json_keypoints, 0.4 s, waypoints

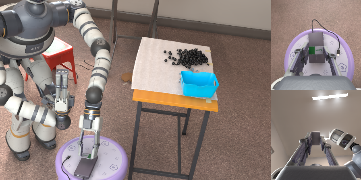R 459 -74 757, 0 0 100, -77 64 0, 25. L 648 -75 500, 39 -37 -85, -81 -57 -12, 45. Camera 1564 -728 1552, -61 58 -55, 64 76 10
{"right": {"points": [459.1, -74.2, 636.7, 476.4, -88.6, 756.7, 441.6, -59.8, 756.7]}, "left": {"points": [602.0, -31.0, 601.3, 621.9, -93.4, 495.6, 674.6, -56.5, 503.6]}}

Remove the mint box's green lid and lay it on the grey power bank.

{"right": {"points": [458.9, -74.5, 636.9, 472.7, -86.0, 756.9, 444.9, -63.0, 756.8]}, "left": {"points": [602.0, -30.9, 592.3, 625.3, -91.0, 487.1, 671.8, -58.2, 494.4]}}
